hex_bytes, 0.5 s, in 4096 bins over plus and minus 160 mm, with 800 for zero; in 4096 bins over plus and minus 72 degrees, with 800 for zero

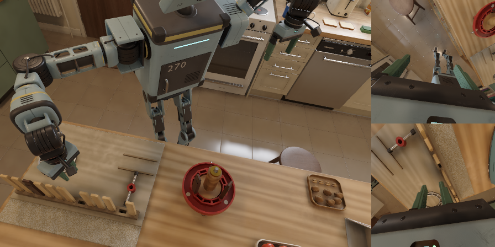R -335 750 334, 1 100 0, -46 1 -89, 30. L 409 492 750, 0 100 0, -87 0 -50, 110. Base. Camera 986, 7 79 61, 100 -9 0

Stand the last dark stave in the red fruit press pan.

23BB1596B7FE7FD689BA3800800800800800800000800800800
